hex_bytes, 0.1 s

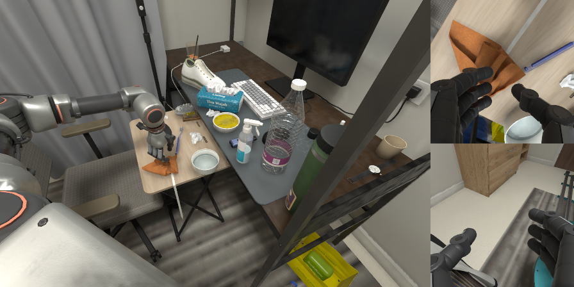R 285 640 -376, -57 41 -71, -81 -14 56, 70, tips 0 -45 145, 23 43 146, 0 43 146, -23 43 146. L -196 587 541, 1 99 16, 52 -14 84, 25, tips 0 22 144, 23 -21 146, 0 -22 146, -23 -21 146. Base. Head 28 45. Camera 1312, 0 71 71, 100 0 0

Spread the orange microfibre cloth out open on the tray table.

8008008008008008007288008008008008008008008008008008008008627F27F47B584F661D0E80083B8128007E38098007F08098007E3809800800800800800
